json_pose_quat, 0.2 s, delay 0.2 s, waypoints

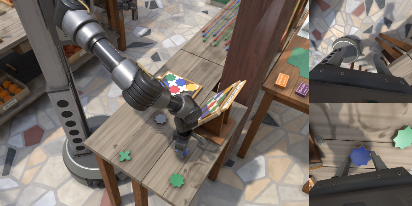R 436 -538 845, 0 0 -100, -50 -87 0, 60. L 319 378 984, 0 0 -100, 95 -30 0, 80. Base. Camera 192 -1136 1879, 13 65 -75, 98 -19 0
{"right": {"position": [0.436, -0.538, 0.845], "rotation": [0.001, 0.966, -0.259, 0.001], "gripper": 0.060}, "left": {"position": [0.319, 0.378, 0.984], "rotation": [0.000, 0.807, 0.591, -0.003], "gripper": 0.080}, "base": [0.000, 0.000, 0.000]}

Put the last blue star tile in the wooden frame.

{"right": {"position": [0.424, -0.444, 0.865], "rotation": [0.001, 0.966, -0.258, 0.000], "gripper": 0.055}, "left": {"position": [0.319, 0.380, 0.983], "rotation": [0.000, 0.809, 0.587, 0.002]}}
